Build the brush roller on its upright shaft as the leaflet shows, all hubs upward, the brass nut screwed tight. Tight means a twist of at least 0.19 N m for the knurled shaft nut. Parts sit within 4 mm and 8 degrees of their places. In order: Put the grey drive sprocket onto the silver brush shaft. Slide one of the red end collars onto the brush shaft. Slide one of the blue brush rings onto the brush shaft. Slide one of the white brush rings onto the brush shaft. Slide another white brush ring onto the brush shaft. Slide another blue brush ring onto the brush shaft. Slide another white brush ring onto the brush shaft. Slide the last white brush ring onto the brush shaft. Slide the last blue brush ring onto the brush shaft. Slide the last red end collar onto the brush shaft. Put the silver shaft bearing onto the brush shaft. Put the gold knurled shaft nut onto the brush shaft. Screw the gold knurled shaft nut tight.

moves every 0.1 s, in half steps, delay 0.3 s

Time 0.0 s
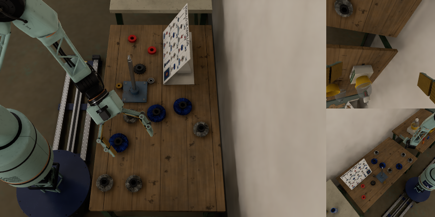C561 R468819384553564444585457531176e394651425

hold
R500496500
R500486500e500486500
R500470500e503470500
R500456500e500456500
R500448500e491450498
R500448500e490450497
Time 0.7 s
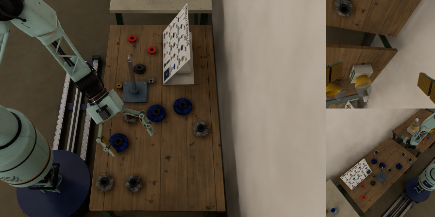C561 R468817384553564444585457531176e394650425

R500452500e494454498
R500456500e500458500
R500458500e503458500
R500458500e502458501
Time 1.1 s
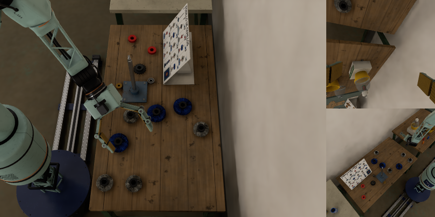C561 R468806385553564445585457531176e392640425

R500458500e500458500
R500460500e502460501
R500460500e503460500
R501464498e507462500
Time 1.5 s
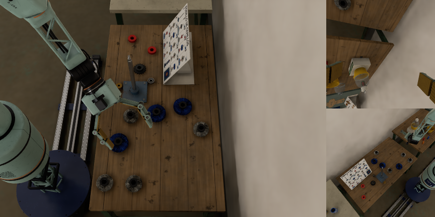C561 R468797385553564445585457531176e392630425

R498472499e518468503
R500488500
hold
hold
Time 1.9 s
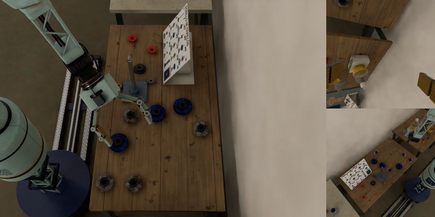C561 R468789384553564445585457531176e392622425

hold
R500498500
hold
B492500500
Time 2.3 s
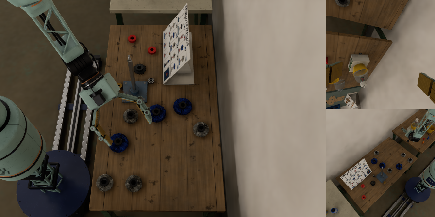C561 R468789384553564444585457531176e394620425

B479500500
B467500500
B465500500
B475500500
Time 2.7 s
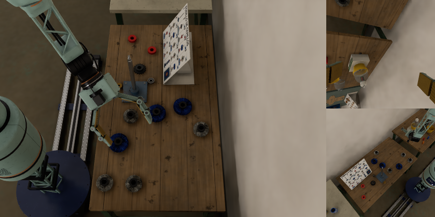C561 R468788383553564444585457531176e394620425

hold
hold
hold
hold
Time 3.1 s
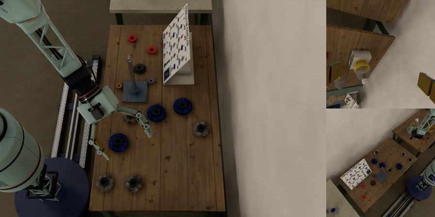C561 R468788370553564445585457531176e394620412

hold
hold
hold
R500506510507506500460
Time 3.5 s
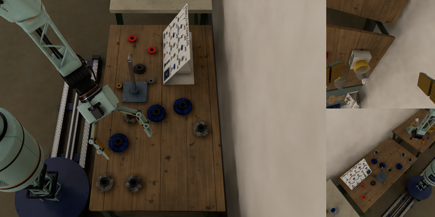C561 R468788371553564445585457531176e394620412

R499514522516516499460
R496522535527528501460
R497530546537538501500
R496534555546542500460
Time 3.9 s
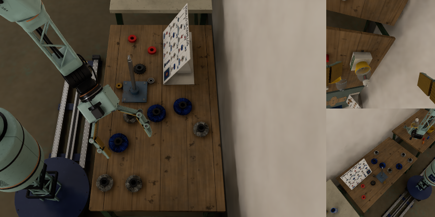C561 R468789372551566445586456527176e394620412

R495536556551544499460
R492536557554544499460
R493534558555546497460
R493534558555546497462
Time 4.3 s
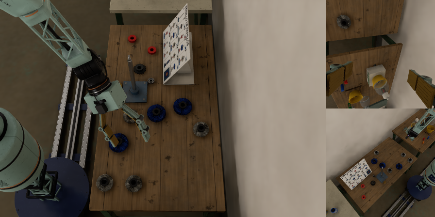C561 R467796382538579451587452490130e393619413

R492534557554546496500
R492532557555546494500
R489532557553548493500
R490530553548544494500
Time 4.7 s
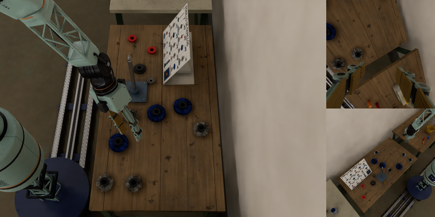C561 R466803394527592472574461445072e393619410

R488532549541540496500
R486532545535534497500
R485530539529530495500
R486528535525528494500
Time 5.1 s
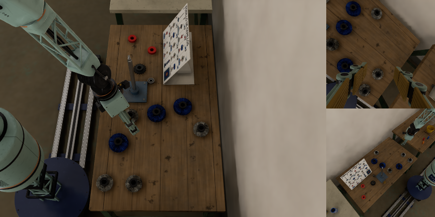C561 R464809406526596494548482414070e394619405

R486528535522526494500
R486528537519528495500
R484528543518530493500
R483528548519532492500
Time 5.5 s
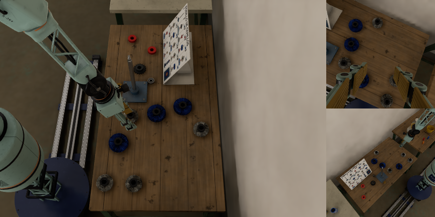C561 R463813414529595506526498403070e397621404

R485528549517532491500
R493528555514530488500
R503530565508530486500
R508530569505530484500
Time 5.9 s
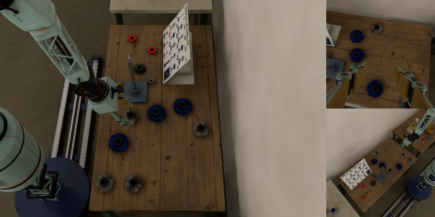C561 R460819423536593510503510401070e403625409

R507528566503526482500
R501528561499520482500
R495528559493516482500
R491528558489516481500
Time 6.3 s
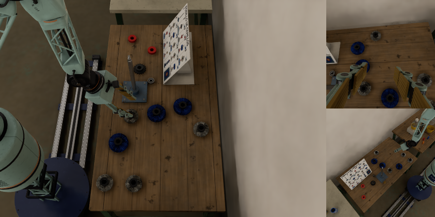C561 R460825436547588506482516403070e409632425

R483526552487514480500
R471524541485512481500
R463522532480510480500
R458520528479508479500
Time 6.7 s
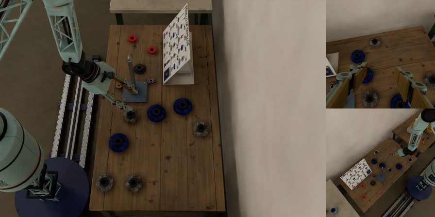C561 R459831448558581495472515405070e412643450

R458520528479508479500
R459528547480504480500
R461538576483494482500
R460550601487484487500
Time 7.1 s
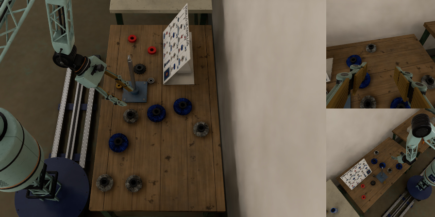C561 R452835455568571482467508406070e408656478

R459554610493478492500
R458556614495472496500
R459558615498468499500
R463560618500466500500
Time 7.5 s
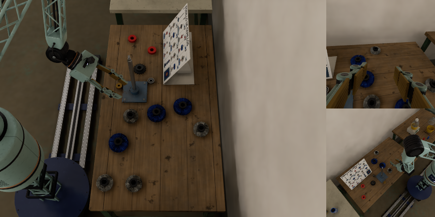C561 R444843471576562480473501404070e396674506

R468560617501464498500
R474564619501462498500
R484568619503460500500
R498572617503458500500
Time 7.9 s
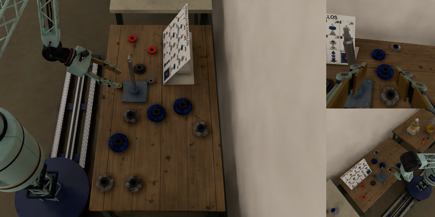C561 R436856496580559495494499400070e383689525

R513574611504458501500
R528578605504460501500
R544580597504464501500
R558580592504466501500
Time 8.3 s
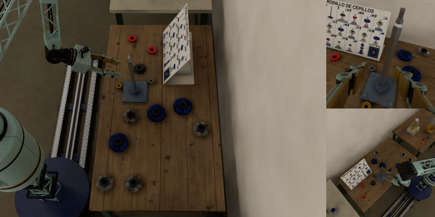C561 R433870520580557515520498402070e377705535

R568580585503468502500
R572576573505472504500
R573572566505476504500
R563560553503480502500
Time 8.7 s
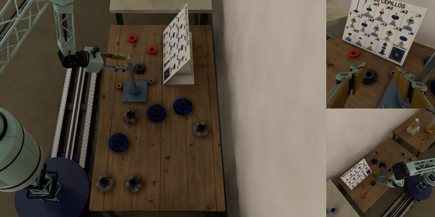C561 R443887541576556532540498408070e388722535

R546542538503486502500
R526522522
R512510507502494504500
hold
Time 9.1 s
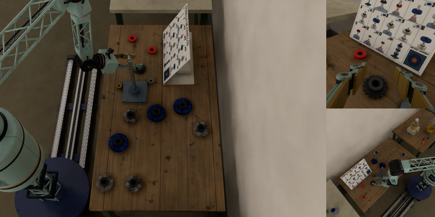C561 R456901554572555542551498414071e402736530

hold
hold
R502518501
R500538500
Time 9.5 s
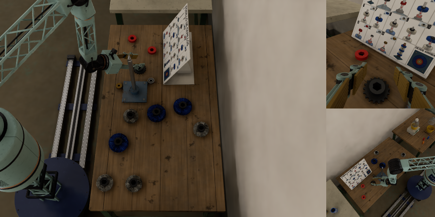C561 R458903555570556544554500416070e406739528

R500558500
R500562500
R500552500
R497534500
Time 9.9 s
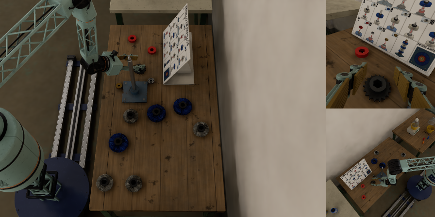C561 R458909556570556545554500416070e407742528

R497514500
hold
hold
R501500498500500500466
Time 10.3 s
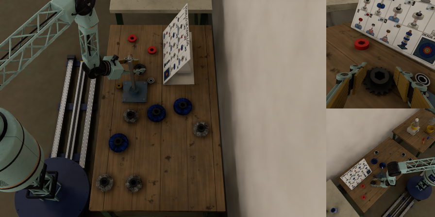C561 R458918556570556545554500416070e407753529

R501500498
R500500500
hold
hold
hold
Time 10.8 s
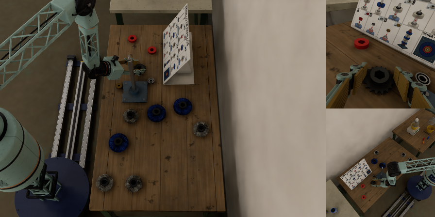C561 R458918556570556545554500416066e407754529

hold
hold
R501484498
R500464497
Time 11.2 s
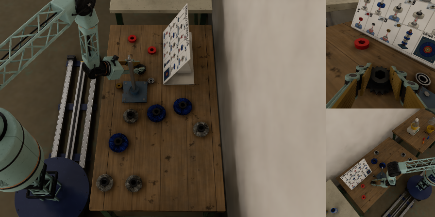C561 R458918556570556545554500416047e407754529

R500436497499498502500
R500412497500496500500
R499398494500494500500
R496392495500492500500
R495390496500492500500
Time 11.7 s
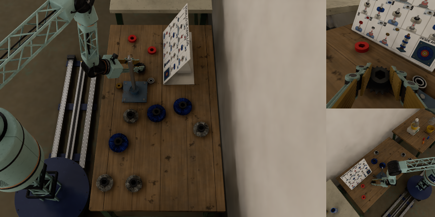C561 R458912555569556545555500416047e407747528

R491388498501490498500
R488386499501490498500
R488386499501488498500
R488388496501488498500
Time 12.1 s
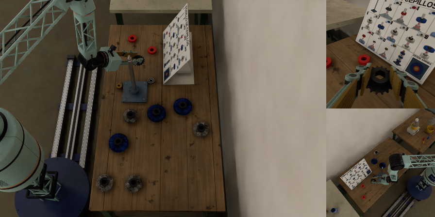C561 R457890554566557548559500419047e408724523

R488390493503486500500
R487390487503486500500
R487390480501486498500
R492394468501486498500
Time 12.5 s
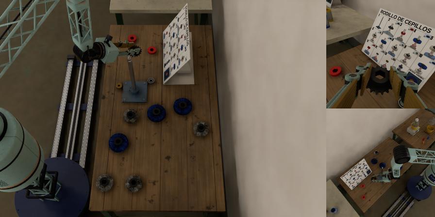C561 R454867553563557553565500424047e407701515

R496400456503484500500
R501408440503484500500
R504418425503486500500
R509434413503488500500
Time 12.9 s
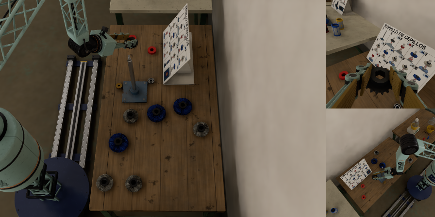C561 R452844549558557559572499430047e405678502

R511450407503488500500
R510470405501490498500
R508488410501494498500
R505504431
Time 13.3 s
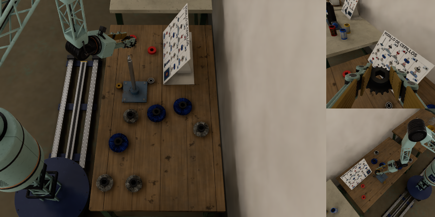C561 R452828534552557564578500437047e410661481

R503510454
R500508477500500500500
hold
R500500500
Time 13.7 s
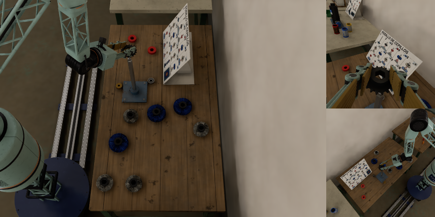C561 R453824516549556567581500441047e420659465

hold
R500500500
R500512500500498500500
R500528500
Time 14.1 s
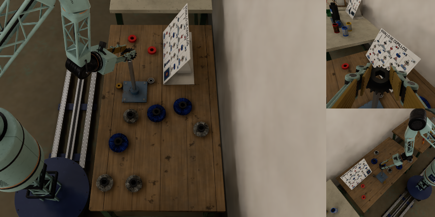C561 R453826513549556567581500441047e423661463

R501540498
R500546500
R498538499
R498530499
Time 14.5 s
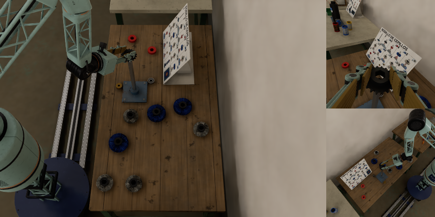C561 R453828513548557567581500442047e425663464

R500524497
R500524500
R500530500
R500538500
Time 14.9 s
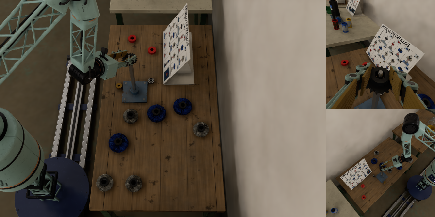C561 R453837513548556567581500442047e431673467

R500554500
R500568500
R500576500
R500578500
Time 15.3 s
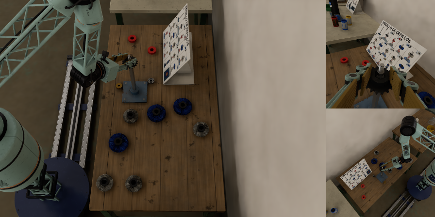C561 R453844513548556567581500442047e434681470

R498576499
R500576500
R500582500
R498576499
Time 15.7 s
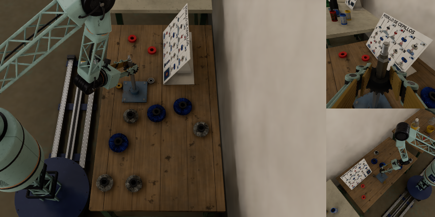C561 R453859513548556568582500442047e442698474

R498576499
R500576497
R498576499
R498576499
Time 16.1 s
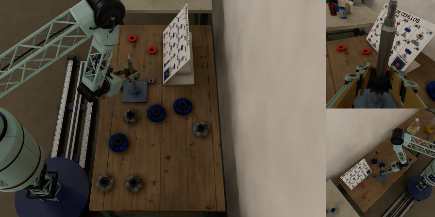C561 R453875513548556568581500442047e448718477

R500576500
R500572497
R498564499
R498554499
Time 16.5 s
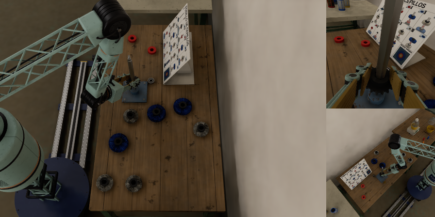C561 R453892513548556567581500442047e451735479

R501532498
R501520498499500502517
R500508500
hold
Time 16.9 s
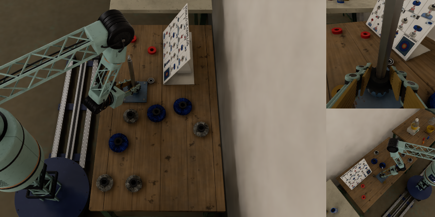C561 R453906513548556568581500442047e452750480

hold
hold
hold
R488494486500500500514
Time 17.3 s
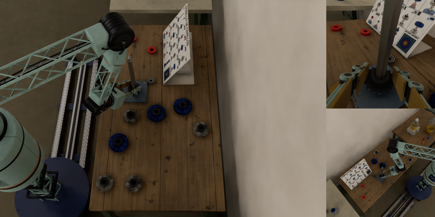C561 R453908513548556567581500442064e452753480

R472490471
R447484464500502500500
R426480471501504498500
R417480497501508498500
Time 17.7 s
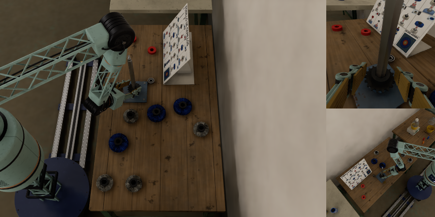C561 R452908511548556567581500442078e453752480

R422482526501510498500
R441484558501510498500
R461484576502510497500
R486488593502510497500
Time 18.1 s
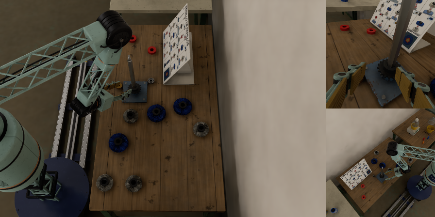C561 R437904507550557565579501439078e449756486

R508490602500510497500
R527492606500508497500
R541492604500506497500
R552498600498506499500
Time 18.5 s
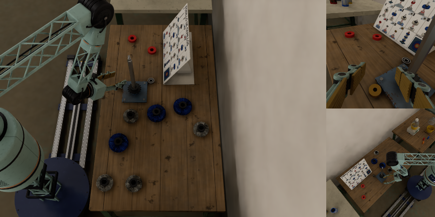C561 R431901524554555564576501435078e428753511

R557498597499506502500
R562500593499504502500
R565500590497504500500
R569502588
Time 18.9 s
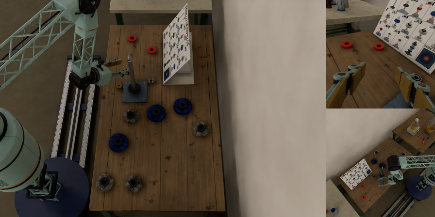C561 R440900546558553562573500432078e415744522

R570504586499504502500
R572508583
R572508583500502500500
R572510580
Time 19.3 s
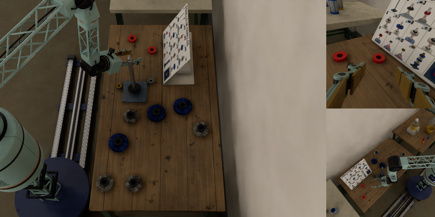C561 R454901565559553560571500430078e412738524

R571512578500502500500
R560512566
R543510549
R524506528
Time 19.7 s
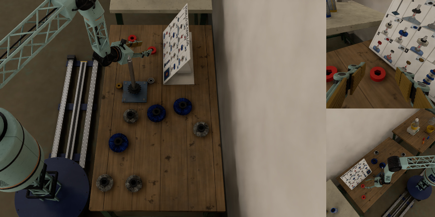C561 R469903582560553559570500429078e412740524

hold
R502502501
hold
hold
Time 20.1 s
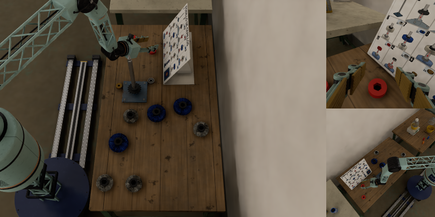C561 R477905592561553559570500428078e412744524

hold
R500518500
R500538500
R498558499
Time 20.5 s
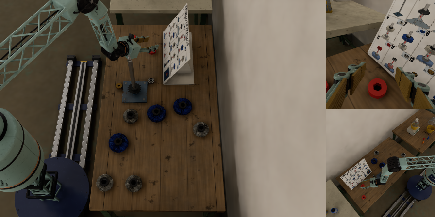C561 R477905591561553559570500428078e412744524

R498562499
R498554499
R500534500
R500512500
